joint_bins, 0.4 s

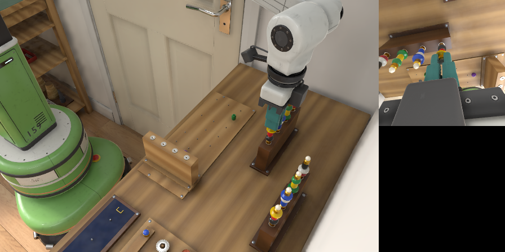R joints -49 75 89 67 -76 -85 -15, 896 112 161, 0 0 -100, -6 -100 0, 8. Torso joints 571. Base. Camera 1015 -381 688, -38 55 -75, 84 54 -3

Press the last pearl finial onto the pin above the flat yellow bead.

128 128 128 128 128 128 128 60 128 128 128 128
